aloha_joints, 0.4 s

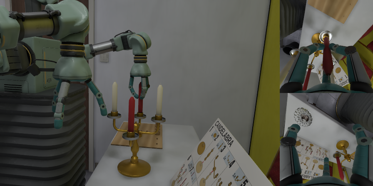R joints 101 72 -79 133 -119 130 106, 329 -329 309, 0 0 -100, 0 100 0, 142, tips 0 -82 147, 71 41 147, -71 41 147. L joints 110 27 -101 106 -106 98 102, 467 87 288, 4 -1 -100, 58 82 1, 15, tips 0 17 146, 12 -7 146, -14 -8 146. Torso joints 365. Base. Camera 551 -845 464, -9 98 -17, 99 10 4
[1.918, 0.465, -1.767, 1.854, -1.849, 1.717, 1.774, 0.11, 0.000, 0.017, 0.146, 0.012, -0.007, 0.146, -0.014, -0.008, 0.146, 1.766, 1.254, -1.375, 2.315, -2.084, 2.269, 1.854, 1.00, 0.000, -0.082, 0.147, 0.071, 0.041, 0.147, -0.071, 0.041, 0.147, 0.365, 0.000, 0.000, 0.000]

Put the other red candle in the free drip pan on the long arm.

[1.909, 0.466, -1.770, 1.857, -1.856, 1.710, 1.781, 0.00, 0.000, 0.005, 0.140, -0.003, 0.001, 0.137, 0.000, 0.001, 0.138, 1.766, 1.254, -1.375, 2.315, -2.084, 2.269, 1.854, 1.00, 0.000, -0.082, 0.147, 0.071, 0.041, 0.147, -0.071, 0.041, 0.147, 0.365, 0.000, 0.000, 0.000]
